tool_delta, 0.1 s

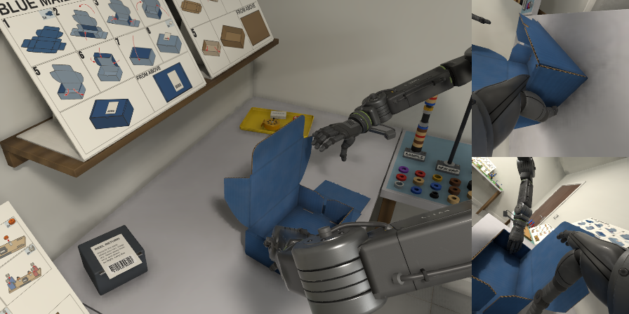R 252 559 868, -50 82 -30, -63 -57 -53, 81, tips 13 -31 89, 18 110 90, 3 111 91, -10 111 88, -26 105 69. L 94 729 648, -39 91 13, -49 -9 -87, 11, tips 13 -35 103, 17 -56 104, 3 -61 104, -10 -58 103, -23 -64 92. Base. Camera 1507, 0 54 84, 100 0 0

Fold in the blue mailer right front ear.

R472429489524501491500t500500500i500500500m500500500r500500500l501500501 L470520521499499500497t501497499i501499500m500500500r500502500l500500500 B500500500
